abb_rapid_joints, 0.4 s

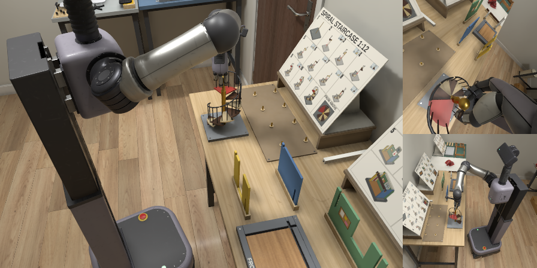R joints 117 20 62 99 115 81 8, 451 -1 224, 21 37 -90, -44 -79 -43, 31, tips 13 18 105, 20 61 105, 5 61 106, -9 34 55. Torso joints 831. Base. Camera -18 -874 856, 29 68 -67, 90 -43 -5
MoveAbsJ [117.2,20.2,61.7,99.3,115.0,81.2,7.5], vmax, fine, tool0;
g_MoveTo 30.6;
Set_thumb [12.8,17.5,104.6];
Set_index [20.0,60.6,105.1];
Set_middle [5.5,61.0,105.6];
Set_ring [-8.8,34.0,55.2];
Set_torso [831.2];
Set_base [0.0,0.0,0.0];

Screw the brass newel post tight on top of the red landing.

MoveAbsJ [115.7,24.4,64.2,103.6,100.5,79.1,-49.1], vmax, fine, tool0;
g_MoveTo 30.8;
Set_thumb [12.1,17.3,104.7];
Set_index [20.0,59.9,105.1];
Set_ring [-8.8,34.1,54.6];
Set_base [0.1,0.1,0.0];
